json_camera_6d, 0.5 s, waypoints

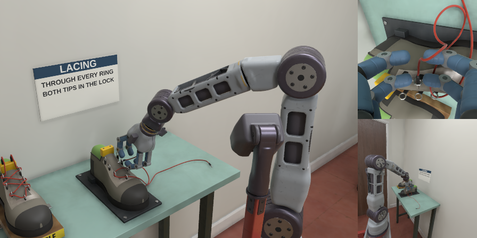R -164 132 1138, -48 67 56, 56 73 -39, 16, tips 18 -16 131, 18 16 131, -18 15 129, -18 -16 130. Base. Camera 697, 2 -91 -41
{"arm": {"position": [-0.164, 0.132, 1.138], "rotation": [0.672, -0.129, 0.729, 0.564, 0.727, -0.391], "gripper": 0.016, "thumb": [0.018, -0.016, 0.131], "index": [0.018, 0.016, 0.131], "middle": [-0.018, 0.015, 0.129], "ring": [-0.018, -0.016, 0.130]}, "base": [0.000, 0.000, 0.000]}

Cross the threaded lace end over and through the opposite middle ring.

{"arm": {"position": [-0.162, 0.129, 1.132], "rotation": [0.674, -0.135, 0.726, 0.568, 0.723, -0.392], "gripper": 0.014, "thumb": [0.018, -0.015, 0.131], "index": [0.018, 0.015, 0.131], "middle": [-0.018, 0.019, 0.132], "ring": [-0.018, -0.016, 0.130]}, "base": [-0.001, 0.000, 0.000]}
